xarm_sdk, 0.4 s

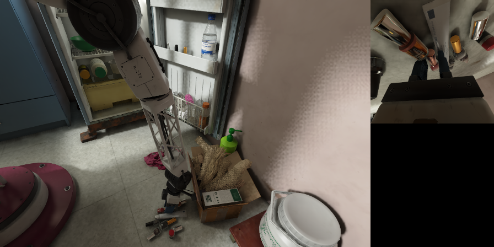R 666 -323 23, -35 -16 -92, -33 -90 29, 26. Camera 518 -709 846, 40 69 -61, 87 -48 3
arm.set_servo_cartesian([666.2, -322.7, 23.0, 162.8, 15.3, -24.8])
arm.set_gripper_position(235)

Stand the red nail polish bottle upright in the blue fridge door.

arm.set_servo_cartesian([666.1, -322.7, 23.0, 162.8, 15.4, -24.8])
arm.set_gripper_position(0)
